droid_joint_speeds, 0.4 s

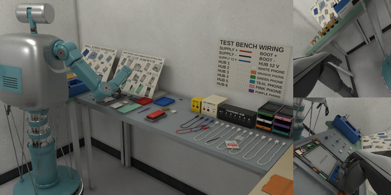R joints 12 39 4 100 73 -90 -65, 404 -332 815, 0 -2 -100, 29 96 -2, 6, tips 18 32 107, 18 62 108, 7 45 63. L joints -66 -9 23 128 60 -29 -56, 80 306 720, 0 0 -100, -100 -1 0, 96, tips 15 12 123, 21 -106 124, 4 -106 125. Torso joints 296. Base. Camera -1222 -1401 1543, 83 42 -36, 45 -89 -1

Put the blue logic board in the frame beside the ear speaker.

[0.00, 0.00, 0.00, 0.00, 0.00, 0.00, 0.00, 0.90, -0.001, -0.017, 0.005, -0.002, 0.015, 0.004, 0.000, 0.000, 0.000, 0.00, 0.00, 0.00, 0.00, 0.00, 0.00, 0.00, 0.00, 0.000, 0.000, 0.000, 0.000, 0.000, 0.000, 0.000, 0.000, 0.000, 0.000, 0.000, 0.000, 0.000]
